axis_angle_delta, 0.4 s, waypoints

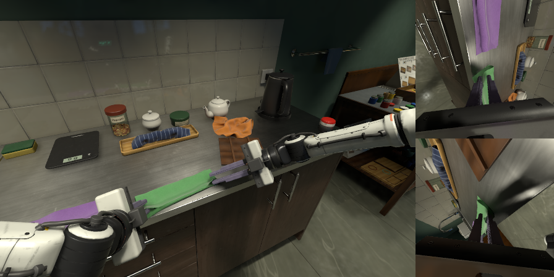R 533 -243 941, 44 75 -50, -70 -7 -71, 14. L 517 -15 940, 69 -28 -66, 70 7 71, 14. Base. Head -25 33. Camera 151 -38 1373, 76 -35 -55, -42 -91 0

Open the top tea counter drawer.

right position: -1.7 -2.7 2.5; rotation: -0.25 0.62 -0.74 2.1
left position: -3.2 1.9 2.0; rotation: 0.16 -0.57 -0.81 1.3
